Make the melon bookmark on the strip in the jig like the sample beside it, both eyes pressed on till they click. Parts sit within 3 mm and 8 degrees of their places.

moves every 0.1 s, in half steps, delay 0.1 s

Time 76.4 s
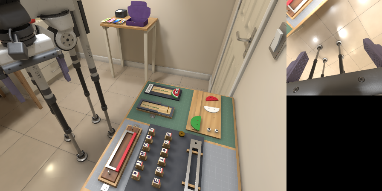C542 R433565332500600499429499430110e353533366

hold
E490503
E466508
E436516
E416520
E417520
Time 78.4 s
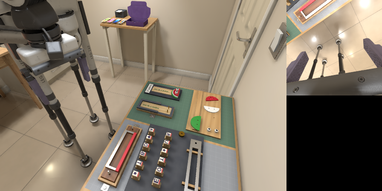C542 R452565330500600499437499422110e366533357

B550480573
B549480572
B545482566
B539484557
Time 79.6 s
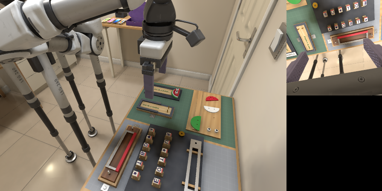C542 R508565336500600499464499407110e421533334

hold
R515518507500516500460
R532538516500532500460
R552558525500552500460
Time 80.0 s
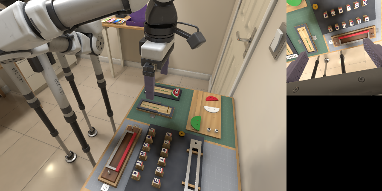C542 R510567337500600499458499409110e422533334

R563570531500564500500
R571578535500570500460e563510486
R573580534500572500463e570528482
R573580534502572499500
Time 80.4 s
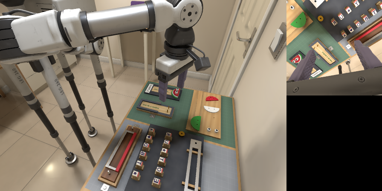C542 R523581343499600499424499436071e432533332

R571580535501572497500
R571580535499572498500
R571580535500572500500
R570582533500570500500
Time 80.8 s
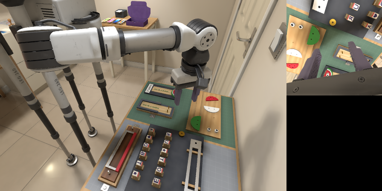C542 R537598349500600500402500480055e447537330

R566586533500568500500
R558590529499560498500
R548590524499550498500
R532578516500532500500
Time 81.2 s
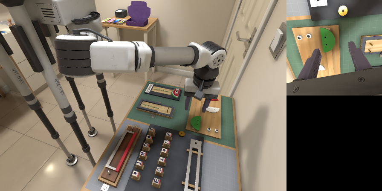C542 R550615356500600500403500524055e463542331

R515558507500518500500
R505532502
hold
hold
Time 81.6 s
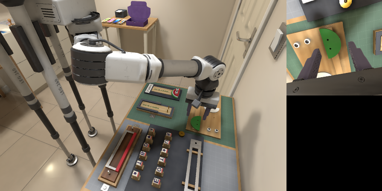C542 R553626357500600500407500536055e469547332

hold
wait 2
R504518500499500498497
R507536502
R508544503
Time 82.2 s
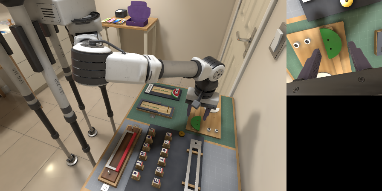C542 R554628357501600500407501536055e469548331

R505538502
R503530501
R500524500
R502514499
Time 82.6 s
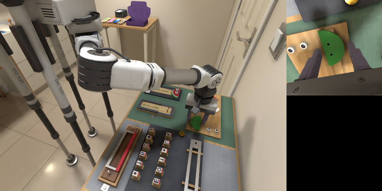C542 R555635357501600499407501536052e471552331

hold
hold
R498500501500500500484
hold
R500500500
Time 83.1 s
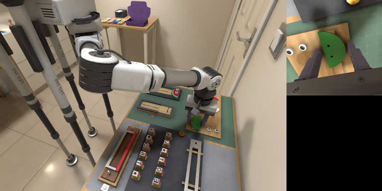C542 R555636357501600499407501536052e471553331

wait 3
R500500500500500500494
hold
hold
R498480501
R495464504
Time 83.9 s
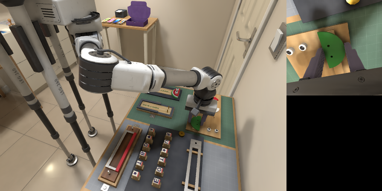C542 R555636357501600499407501536040e471553331

R477456517500502500500
R455466532
R438480545501504502500
R433496549
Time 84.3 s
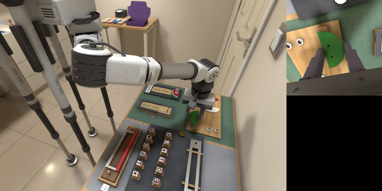C542 R550629361501600499407501537040e467548331

R444504543
R460504530503502501500
R480502516
hold
